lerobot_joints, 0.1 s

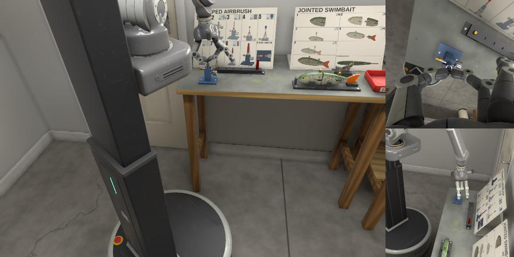R joints -25 43 1 112 -14 27 58, 512 210 929, 3 -2 -100, 84 -54 4, 4, tips 0 -15 157, 30 110 168, 0 12 160, -30 110 168. Torso joints 906. Base. Camera -343 -645 1471, 51 60 -62, 73 -68 -7
{"j1.pos": -24.7, "j2.pos": 43.3, "j3.pos": 1.4, "j4.pos": 112.2, "j5.pos": -13.8, "j6.pos": 27.3, "j7.pos": 57.7, "grip.pos": 2, "thumb_x.pos": 0.0, "thumb_y.pos": -15.3, "thumb_z.pos": 157.4, "index_x.pos": 30.3, "index_y.pos": 109.9, "index_z.pos": 168.3, "middle_x.pos": 0.0, "middle_y.pos": 11.7, "middle_z.pos": 159.6, "ring_x.pos": -30.3, "ring_y.pos": 109.9, "ring_z.pos": 167.8, "t1.pos": 906.4, "forward.pos": 0.0, "left.pos": 0.0, "turn_left.pos": 0.0}

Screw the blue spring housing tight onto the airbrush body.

{"j1.pos": -29.1, "j2.pos": 44.0, "j3.pos": -3.8, "j4.pos": 111.4, "j5.pos": -6.1, "j6.pos": 28.3, "j7.pos": 76.5, "grip.pos": 0, "thumb_x.pos": 0.0, "thumb_y.pos": -12.6, "thumb_z.pos": 156.3, "index_x.pos": 30.3, "index_y.pos": 109.0, "index_z.pos": 168.7, "middle_x.pos": 0.0, "middle_y.pos": 7.8, "middle_z.pos": 158.1, "ring_x.pos": -30.3, "ring_y.pos": 109.9, "ring_z.pos": 167.7, "t1.pos": 907.6, "forward.pos": 0.2, "left.pos": 0.0, "turn_left.pos": 0.0}
